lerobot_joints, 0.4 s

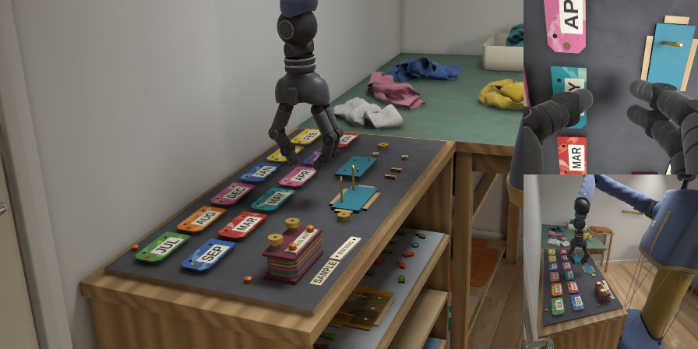R joints 109 22 -121 115 -62 8 -13, 653 -49 107, -3 -1 -100, -98 -21 3, 38, tips 0 -31 177, 15 29 178, -15 29 178. Torso joints 705. Base. Camera -189 1099 617, 60 -72 -36, -78 -62 -6
{"j1.pos": 108.9, "j2.pos": 22.2, "j3.pos": -121.1, "j4.pos": 114.7, "j5.pos": -62.1, "j6.pos": 7.8, "j7.pos": -12.6, "grip.pos": 25, "thumb_x.pos": 0.0, "thumb_y.pos": -30.9, "thumb_z.pos": 176.6, "index_x.pos": 15.2, "index_y.pos": 29.4, "index_z.pos": 178.0, "middle_x.pos": -15.2, "middle_y.pos": 29.4, "middle_z.pos": 178.0, "t1.pos": 704.6, "forward.pos": 0.0, "left.pos": 0.0, "turn_left.pos": 0.0}

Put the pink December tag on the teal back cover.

{"j1.pos": 105.5, "j2.pos": 16.4, "j3.pos": -121.3, "j4.pos": 100.6, "j5.pos": -61.7, "j6.pos": 10.6, "j7.pos": -19.3, "grip.pos": 25, "thumb_x.pos": 0.0, "thumb_y.pos": -31.1, "thumb_z.pos": 176.1, "index_x.pos": 15.2, "index_y.pos": 29.8, "index_z.pos": 177.9, "middle_x.pos": -15.2, "middle_y.pos": 29.8, "middle_z.pos": 177.9, "t1.pos": 703.7, "forward.pos": 0.0, "left.pos": 0.2, "turn_left.pos": 0.0}
